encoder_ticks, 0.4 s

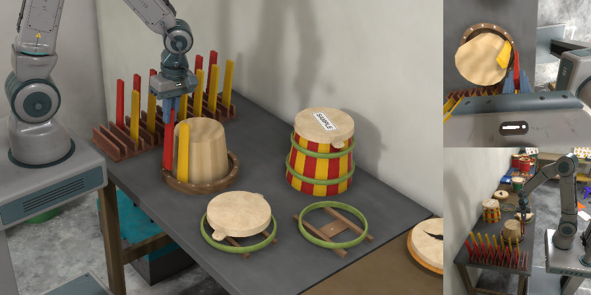R joints 14 11 -13 131 4 45 62, 356 -142 207, -10 7 -99, -99 3 10, 10. Torso joints 525. Camera -478 -1368 1071, 53 65 -54, 78 -63 1
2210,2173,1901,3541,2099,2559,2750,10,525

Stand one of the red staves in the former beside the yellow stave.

2208,2193,1905,3530,2104,2547,2751,0,525
